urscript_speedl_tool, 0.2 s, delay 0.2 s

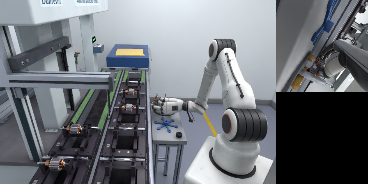R 147 641 1109, -52 16 84, -85 0 -53, 39, tips 22 37 176, 34 97 178, 8 97 178, -14 61 79, -31 60 72. Base. Camera 1494, 0 44 90, 100 -1 0

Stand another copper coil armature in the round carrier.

speedl(in_tool([0.023, -0.001, 0.003, 0.00, 0.00, 0.00]), a=5)
rq_move(210)
set_thumb([0.000, 0.000, 0.000])
set_index([0.000, 0.000, 0.000])
set_middle([0.000, 0.000, 0.000])
set_ring([0.000, 0.000, 0.000])
set_little([0.000, 0.000, 0.000])
set_base([0.000, 0.000, 0.00])
